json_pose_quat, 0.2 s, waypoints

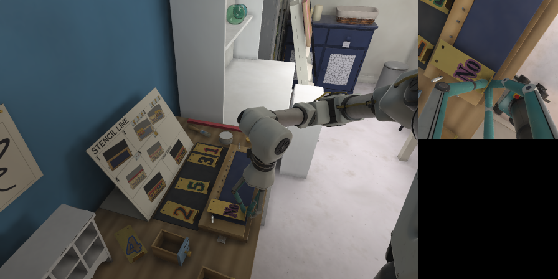R 356 -164 56, 13 2 -99, -99 -10 -13, 0, tips 0 -7 199, 4 4 199, -4 4 199. Base. Camera 257 343 716, 32 -73 -60, -92 -39 -2
{"arm": {"position": [0.356, -0.164, 0.056], "rotation": [0.049, -0.740, 0.669, -0.041], "gripper": 0.000, "thumb": [0.000, -0.007, 0.199], "index": [0.004, 0.004, 0.199], "middle": [-0.004, 0.004, 0.199]}, "base": [0.000, 0.000, 0.000]}

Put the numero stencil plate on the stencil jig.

{"arm": {"position": [0.357, -0.164, 0.055], "gripper": 0.018, "thumb": [0.000, 0.010, 0.192], "index": [-0.016, -0.009, 0.189], "middle": [0.015, -0.008, 0.190]}}
